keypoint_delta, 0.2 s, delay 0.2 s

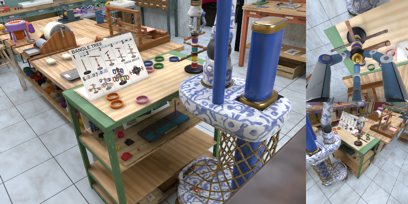R 224 442 1552, -2 100 0, -99 -2 17, 38, tips 0 -27 147, 24 13 147, -24 13 147. Base. Camera 1560, -4 51 86, 100 7 0

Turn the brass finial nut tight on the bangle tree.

R501499499482500547516501456t500499500i500500500m500500500 B500500500
